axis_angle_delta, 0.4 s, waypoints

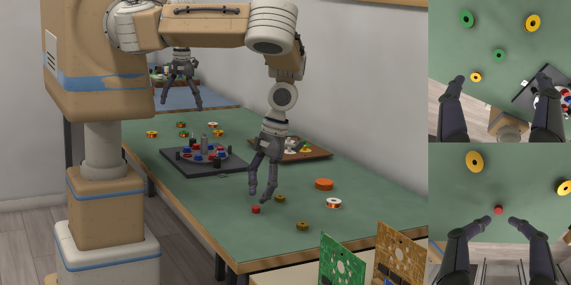R 278 -375 49, -21 1 -98, 0 -100 -1, 31, tips 0 -24 146, 0 23 147. L 321 258 117, 0 0 -100, 57 -82 0, 126, tips 0 75 146, 0 -74 146. Base. Camera -310 -1436 543, 39 87 -30, 92 -40 3

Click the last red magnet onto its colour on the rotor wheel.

right position: 0.0 0.2 0.0; gripper: 3.1; thumb: 0.0 0.0 0.0; index: 0.0 0.0 0.0
left position: 0.0 0.0 0.0; rotation: -0.99 -0.07 -0.09 0.1; thumb: 0.0 0.0 0.0; index: 0.0 0.0 0.0
